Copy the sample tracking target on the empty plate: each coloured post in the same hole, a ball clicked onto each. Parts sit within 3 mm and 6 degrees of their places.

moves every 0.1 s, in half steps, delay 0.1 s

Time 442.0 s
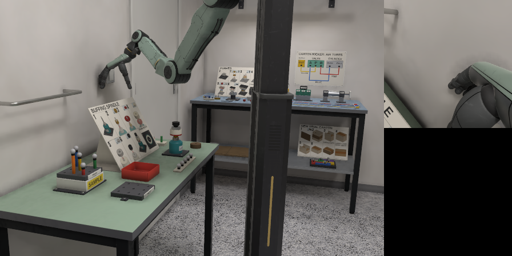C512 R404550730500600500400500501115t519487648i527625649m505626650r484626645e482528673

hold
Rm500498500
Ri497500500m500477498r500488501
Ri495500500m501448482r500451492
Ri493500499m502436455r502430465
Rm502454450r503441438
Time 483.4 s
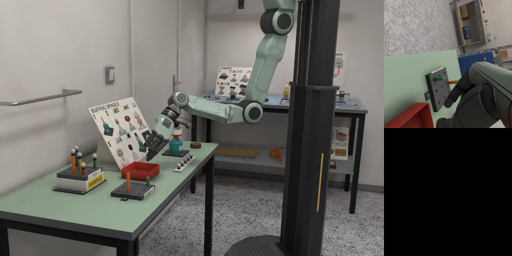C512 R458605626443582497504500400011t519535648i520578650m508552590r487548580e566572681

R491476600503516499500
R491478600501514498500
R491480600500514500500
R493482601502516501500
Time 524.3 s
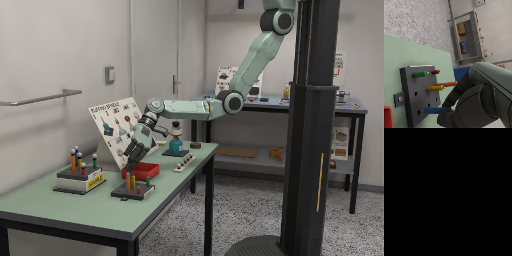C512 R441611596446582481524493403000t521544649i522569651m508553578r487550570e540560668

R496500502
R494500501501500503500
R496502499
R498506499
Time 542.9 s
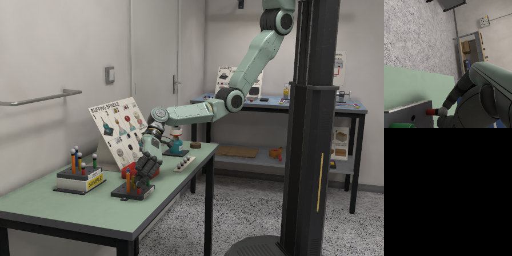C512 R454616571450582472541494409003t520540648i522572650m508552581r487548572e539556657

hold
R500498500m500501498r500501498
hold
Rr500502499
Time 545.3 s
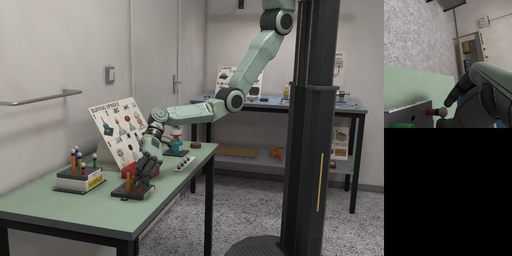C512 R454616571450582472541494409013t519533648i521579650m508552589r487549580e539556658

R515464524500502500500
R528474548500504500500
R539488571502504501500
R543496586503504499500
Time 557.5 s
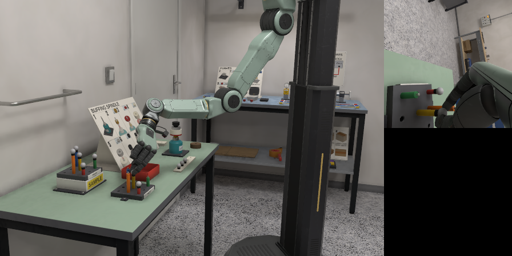C512 R448610583449582473541496409004t523538649i521570650m508554576r486552568e537556662

Rt500509497i501491497
R500500500t500509498
R500502500
R500504500t500508498
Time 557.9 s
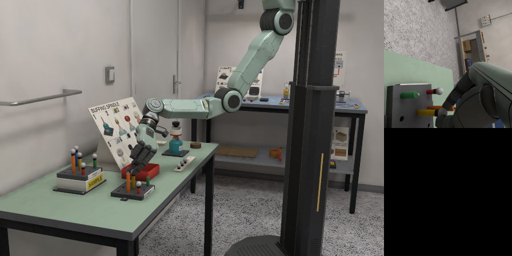C512 R448610583449582473541496409004t522538649i521570650m508554576r486552568e537556663

R500504500t500505499i500495499
Rt500501500i500499500
R500502500t501500500i500501500
Rt501499500
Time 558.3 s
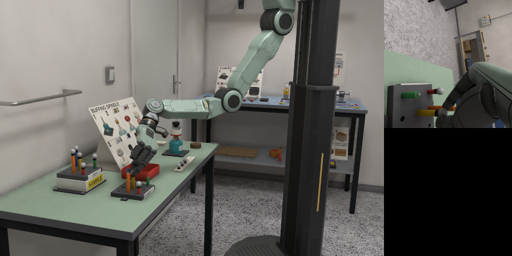C512 R448610583449582473541496409007t522536649i521572651m508554576r486552568e537556662

Ri500501500
Rt501499500
Rt500496499i499504499
Rt499493499i499509499m500500502r500498505
Rt498495499i499507499m500499508r501497508
Rt498499500m500499506r501497508
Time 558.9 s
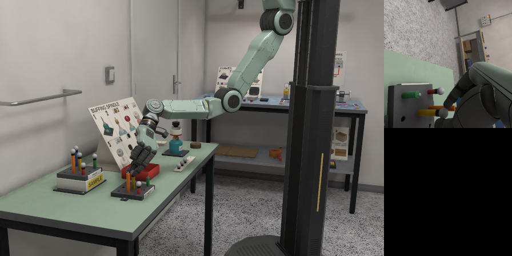C512 R448611583450582473541496409016t521531648i520580650m508553581r486549574e537556662

Rt498502500m500497506r500499506
Ri500499500m500498505r500500504
Rr500500503
Rm500500503
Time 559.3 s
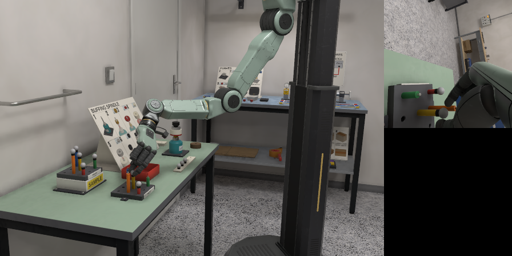C512 R448611583450582473541496409013t520533648i520580650m508550586r487548579e537556662

Rm500501502r500500501
R500492500t500498500i500502500
R500476500m500501502
R507466507m500501502
R525468524
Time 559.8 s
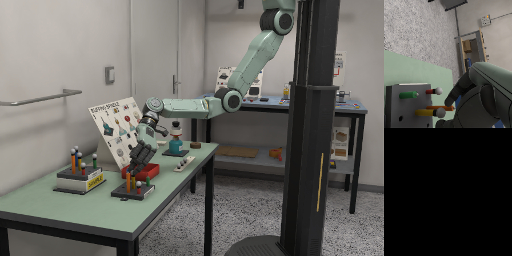C512 R449606583449582473541495409016t519531648i520581650m508551589r487548580e538557663

R543478543
R558488560502502501500
R569494570
R570498575503504499500
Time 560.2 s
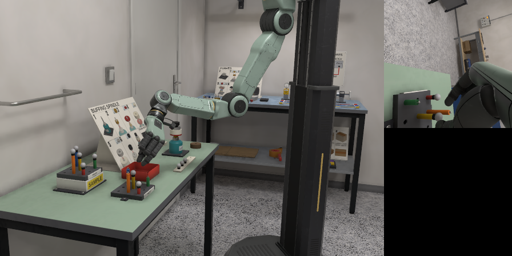C512 R461602596448582474540496408017t519531648i520582650m508552590r487548580e552566671

R565500576
R562502577501502498500
R558506582501504498500
R555510584503504499500
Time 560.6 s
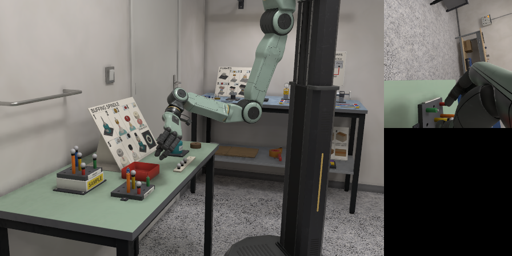C512 R473602611448582476538497408017t519531648i520582650m508552590r487548580e568573681

R551512586503504499500
R545514588
R538518590502502501500
R532522593
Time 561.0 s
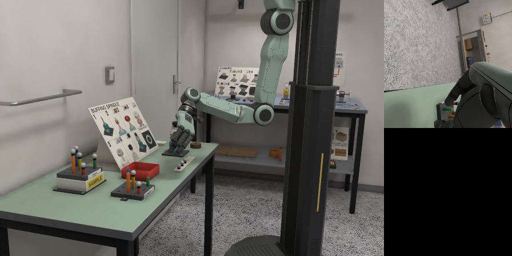C512 R485605632447582478535498407017t519531648i520582650m508552590r487548580e583575687

R528524595503502499500
R522526596503504499500
R518530596
R515534594503502499500
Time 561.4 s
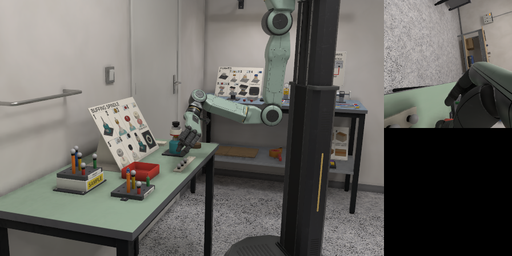C512 R490609651446582479534498406017t519531648i520582650m508552590r487548580e591575689

R512534587
R508532575503502499500
R505526554
R502514526
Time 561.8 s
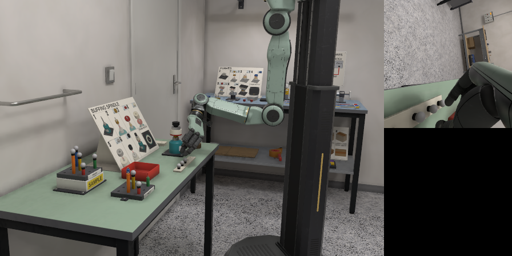C512 R492616668446581479533498406017t519531648i520582650m508552590r487548580e592575688

hold
R500502500
R500502500503500499500
hold
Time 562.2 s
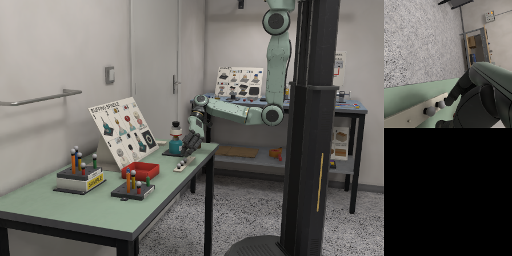C512 R493617670446582480533499406017t519531648i520582650m508552590r487548580e592575688

hold
R500514500
R502530501
R503532499
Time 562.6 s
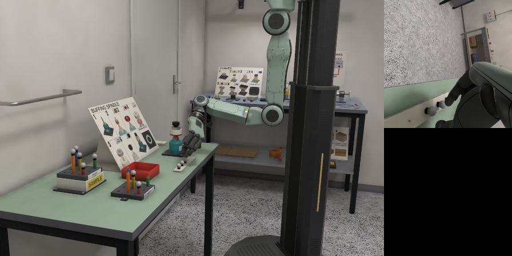C512 R493620670446582481533500406017t519531648i520582650m508552590r487548580e592575688

R500524500
R500514500
hold
hold
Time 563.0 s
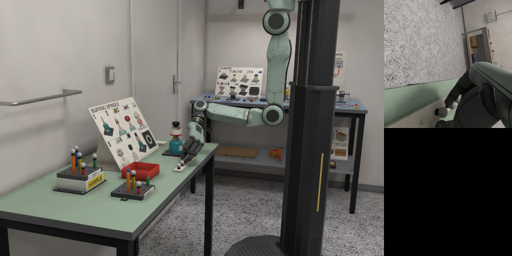C512 R493624670446582481533500406017t519531648i520582650m508552590r487548580e593575688

Rt500501500
Rt500505500i500496500
hold
Ri500496500
Rt500503500i500496500
Rt500503500i501496500
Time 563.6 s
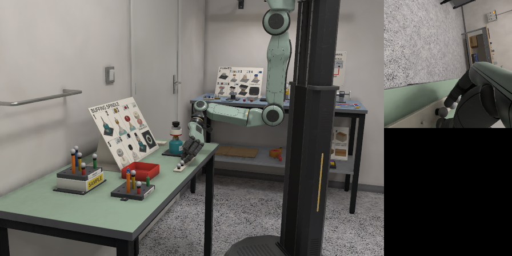C512 R493624670446582481533500406010t520536648i521578650m508552590r487548580e593575688

Rt500503500i501496500
Rt500503500i501496500
Rt500503500i500496500
Rt500499500i499500500
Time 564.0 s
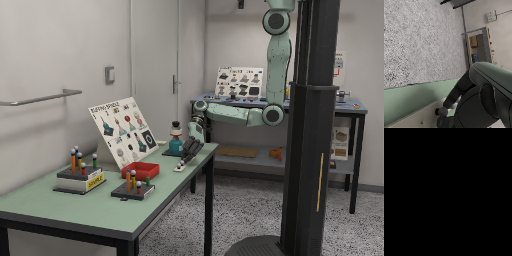C512 R493624670446582481533500406005t520539649i521573650m508552590r487548580e593575688

Rt500503499i500497499m500500499r500500499
Rt500504499m500500496r500500497
Rt500505499i500496499r500500496
R500502500m500500496
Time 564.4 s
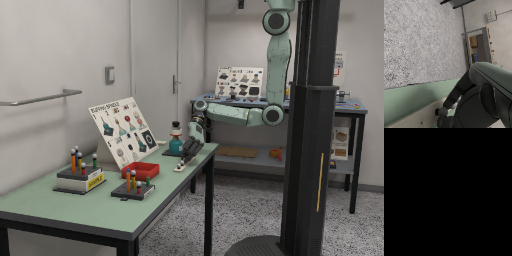C512 R493624670446582481533500406004t519539648i521573650m508552586r487548577e593575688

R500504500i501496499m500500496r500500497
Ri501495499m500500496r500501497
Rt501505499m500500497r500501497
Rt501506499i501494499m500500497r500501497
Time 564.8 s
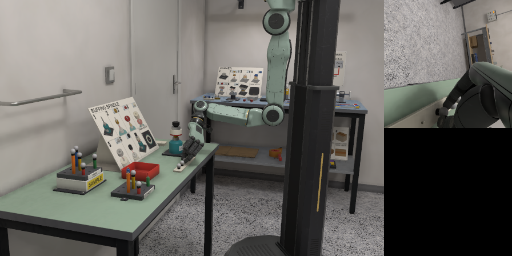C512 R493624670446582481533500406004t519540648i521572650m509552581r487549572e593575688

Ri501494498m500501497r500501497
R500500500
R500494500m500501498r500501498
R501482498
R496464492
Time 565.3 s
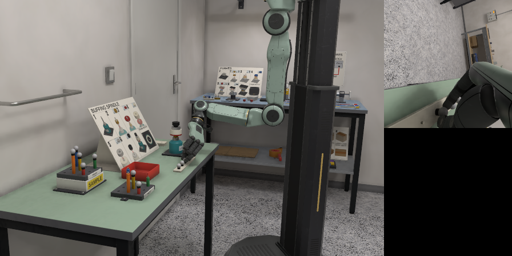C512 R493623670446582481533500406004t519539649i521572650m509553579r487551570e593575688

R488448482500502500500
R473442461
R458444441500502500500
R449450428499504502500
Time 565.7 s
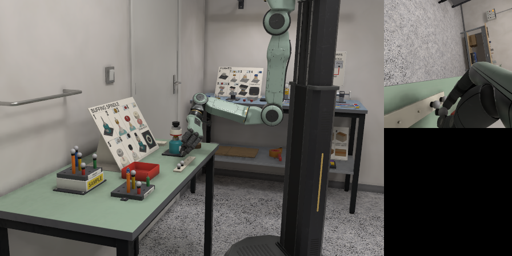C512 R487611662446582482532500405004t519539649i522572650m509554578r487551569e588575689

R448456422
R448460420497502501500
R445464420
R446470419497502501500
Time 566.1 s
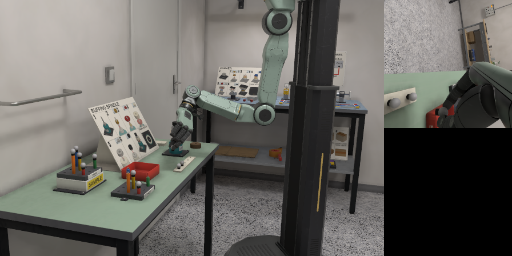C512 R477603647446582483530500404004t519539649i522572650m509554578r487551569e576574688

R444476417
R443482416499502502500
R444488415499502502500
R444494415497502501500
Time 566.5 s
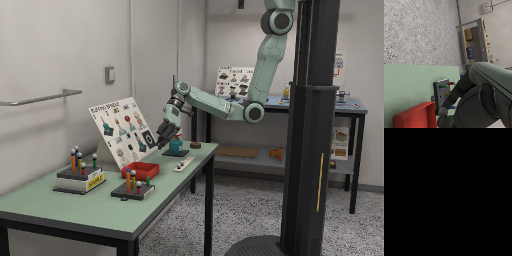C512 R464598629445582484528500404004t519539649i522572650m509554578r486551569e562571682

R443500416497502501500
R443506416499502502500
R443510416498502503500
R444514417498502503500
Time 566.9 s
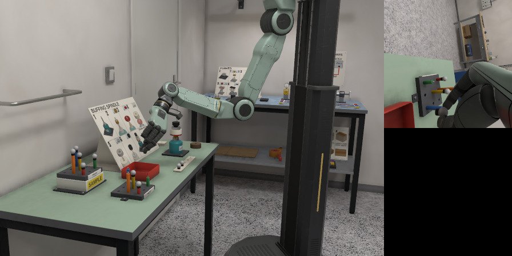C512 R450598608445582485526499403004t519539649i522572650m509554578r486551569e549565674

R449518425499502502500
R463528447499502502500t502506498i500495499
R482534473
R494522491
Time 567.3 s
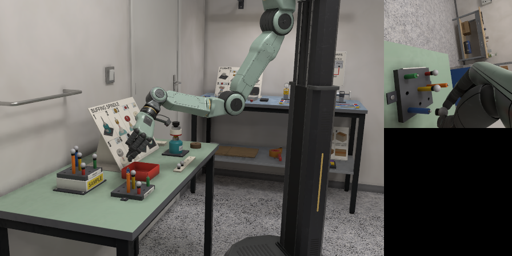C512 R441604595444582485525499403004t520540648i521573650m509554578r486551569e540560667

R500508500
hold
hold
R496500502
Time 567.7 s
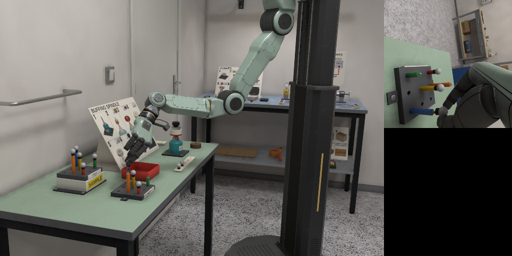C512 R441605595444581485525499403004t520540648i521573650m509554578r486551569e540560667

hold
R499502502
R499506502
R499508502
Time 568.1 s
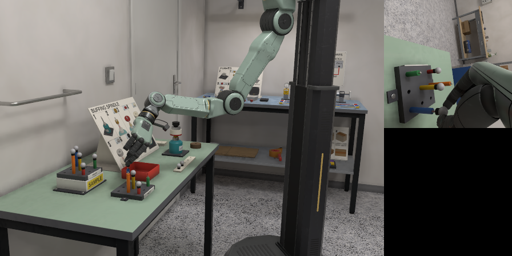C512 R441606596444581485525499403004t520540648i521573650m509554578r486551569e540559667

R500510500
hold
hold
hold
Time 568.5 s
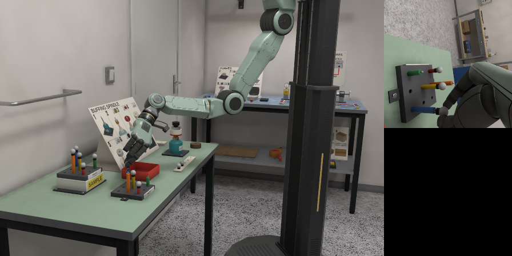C512 R441606596443581485525499403004t520540648i521573650m509554578r486551569e540559667

hold
R502498501
R502490501t500505499
R500490500
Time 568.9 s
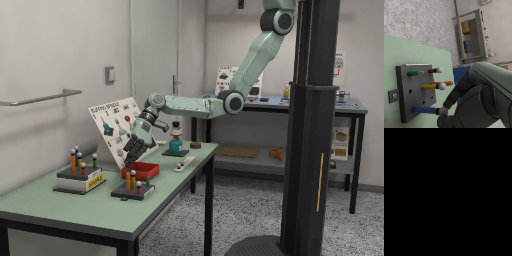C512 R441606596444581485525499403004t520540648i521573650m509554578r487551569e540560667

hold
hold
hold
R500504500
R501506498
